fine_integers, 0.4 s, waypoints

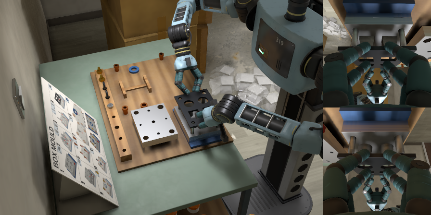R 384 -105 123, 5 62 -78, -100 8 0, 20, tips 19 -19 131, 19 18 131, -19 19 131, -19 -19 131. L 399 64 122, -6 -62 -78, 100 -10 0, 21, tips 19 19 131, 19 -18 131, -19 -19 131, -19 18 131. Base. Camera 872 857 1037, -26 -68 -68, -92 38 -4
38365,-10495,12266,-17477,19006,6131,2030,1929,-1897,13120,1857,1754,13058,-1857,1877,13120,-1857,-1876,13121,39950,6392,12240,19333,17517,-6748,2098,1931,1918,13123,1857,-1800,13068,-1857,-1912,13129,-1857,1844,13126,0,0,0

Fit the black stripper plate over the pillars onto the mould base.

38619,-9543,12529,-17311,18801,6296,2597,1629,-2090,13110,1857,2151,13261,-1857,1933,13064,-1857,-1909,13160,39995,5464,12530,19172,17350,-6946,2367,1632,2001,13209,1857,-2051,13295,-1857,-1933,13136,-1857,1867,13134,-4,-8,-2
